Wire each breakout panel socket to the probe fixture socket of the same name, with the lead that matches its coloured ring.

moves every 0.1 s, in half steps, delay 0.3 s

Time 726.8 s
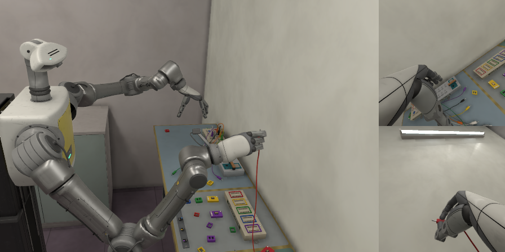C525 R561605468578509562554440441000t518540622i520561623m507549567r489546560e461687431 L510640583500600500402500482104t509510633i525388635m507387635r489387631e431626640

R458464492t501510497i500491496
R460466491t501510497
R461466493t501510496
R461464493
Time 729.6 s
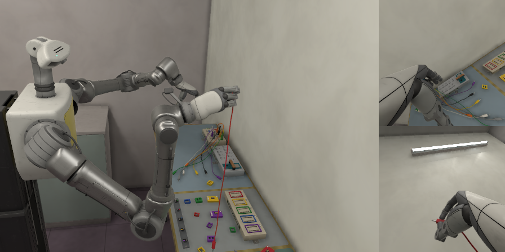C525 R539576483575507565555440442000t518540622i520561624m507549567r489547559e477674449 L505640604500600500403500476104t509510633i525388635m507387635r489387631e422626656

B512564549
B512567551
B512568552
B512567552
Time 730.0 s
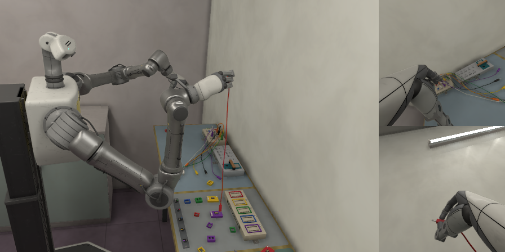C525 R539576530566507575562440450000t518540622i520561624m507549567r489547559e482674488 L490640645500600500407500464104t509510633i525388635m507387635r489387631e401626686

B512566551
B512564550
B512560547
B511555543
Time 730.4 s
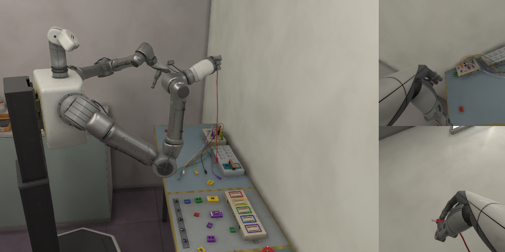C525 R531576588554507584569440460000t518540622i520561624m507549567r489547559e481674537 L465640694500600500414500450104t509510633i525388635m507387635r489387631e370626719

B509549538
B508542532
B507535527
B506527521
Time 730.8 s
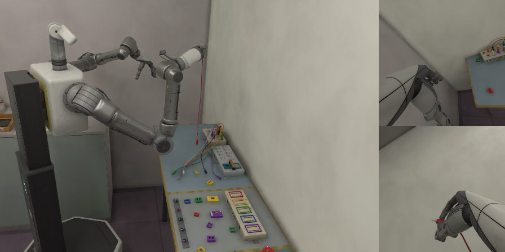C525 R516576639541507591574440471000t518540622i520561624m507549567r489547559e474674580 L435640734500600500422500438104t509510633i525388635m507387635r489387631e338626745

B504518514
B502509507
hold
hold
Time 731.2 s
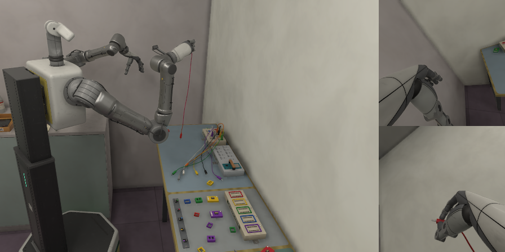C525 R502576669533507594576440478000t518540622i520561624m507549567r489547559e466674608 L413640756500600500428500431104t509510633i525388635m507387635r489387631e315626760

hold
hold
hold
hold
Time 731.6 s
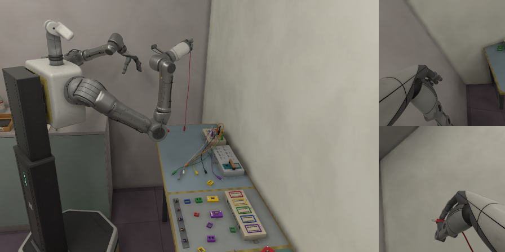C525 R502576670532507594577440478000t518540622i520561624m507549567r489547559e465674609 L412640757500600500428500430104t509510633i525388635m507387635r489387631e314626760

hold
hold
hold
hold
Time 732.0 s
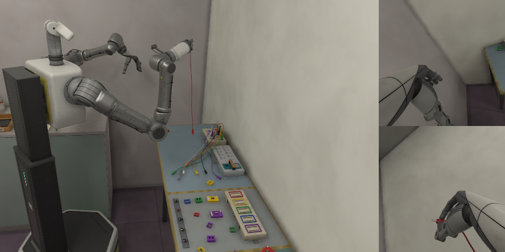C525 R502576671532507594577440478000t518540622i520561624m507549567r489547559e465674609 L412640758500600500428500430104t509510633i525388635m507387635r489387631e314626760

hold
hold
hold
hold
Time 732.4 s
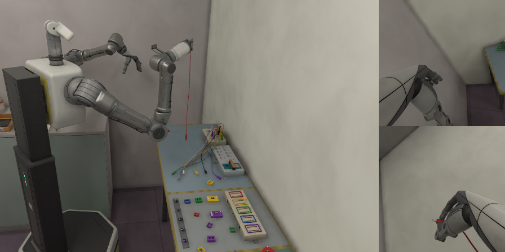C525 R502576670532507594577440478000t518540622i520561624m507549567r489547559e465674609 L412640758500600500428500430104t509510633i525388635m507387635r489387631e314626760

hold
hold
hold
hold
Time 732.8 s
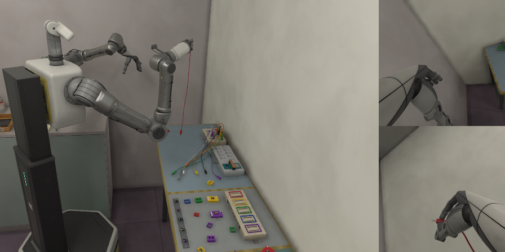C525 R502576670532507594577440478000t518540622i520561624m507549567r489547559e465674609 L412640758500600500428500430104t509510633i525388635m507387635r489387631e314626760

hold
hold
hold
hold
